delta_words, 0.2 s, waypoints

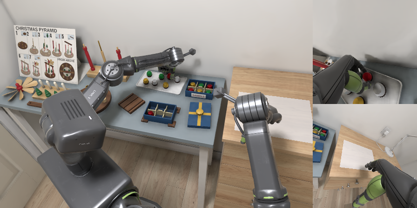R 238 620 453, 0 100 0, 72 0 70, 96, tips 15 -12 123, 21 106 124, 4 106 125, -13 107 122, -28 104 102. L -21 818 989, -2 100 3, 45 4 -89, 14, tips 15 -27 124, 15 -68 125, 6 -43 74, -10 -40 66, -21 -39 59. Base. Camera 848, -8 72 69, 99 11 0

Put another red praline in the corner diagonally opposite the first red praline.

R tipaway 0 L up 4 close 14t501495499i501505499m500500498r500500498l500500499 B500500500
